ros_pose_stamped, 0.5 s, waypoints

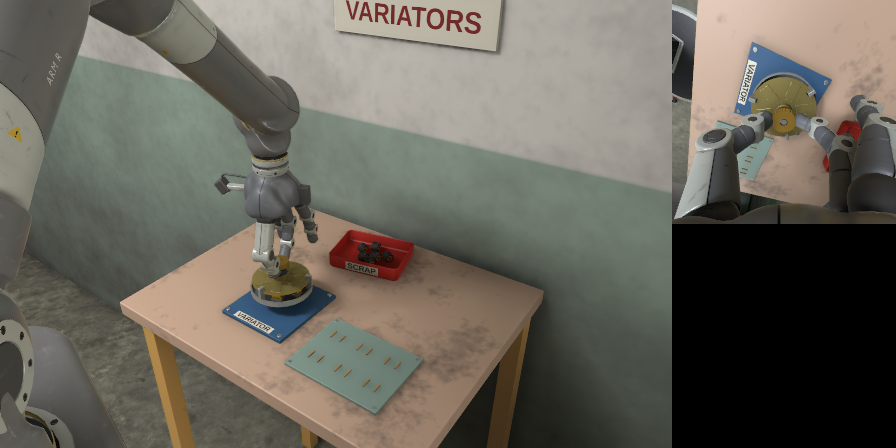R 542 392 101, 0 0 -100, 81 59 0, 26, tips 0 -26 175, 30 95 176, 0 23 177, -30 96 176. Camera 127 -366 665, 50 70 -50, 80 -59 -3
pose: {position: {x: 0.5418, y: 0.3917, z: 0.1007}, orientation: {x: -0.452, y: -0.892, z: -0.001, w: 0.002}}
gripper: {position: 0.0259}
thumb: {thumb_x: 0.0000, thumb_y: -0.0259, thumb_z: 0.1750}
index: {index_x: 0.0303, index_y: 0.0952, index_z: 0.1760}
middle: {middle_x: 0.0000, middle_y: 0.0233, middle_z: 0.1771}
ring: {ring_x: -0.0303, ring_y: 0.0963, ring_z: 0.1756}

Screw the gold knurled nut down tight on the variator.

pose: {position: {x: 0.5424, y: 0.3900, z: 0.1014}, orientation: {x: -0.840, y: -0.543, z: -0.001, w: 0.001}}
gripper: {position: 0.0114}
thumb: {thumb_x: 0.0000, thumb_y: 0.0007, thumb_z: 0.1637}
index: {index_x: 0.0303, index_y: 0.0947, index_z: 0.1761}
middle: {middle_x: 0.0000, middle_y: -0.0178, middle_z: 0.1561}
ring: {ring_x: -0.0303, ring_y: 0.0943, ring_z: 0.1766}
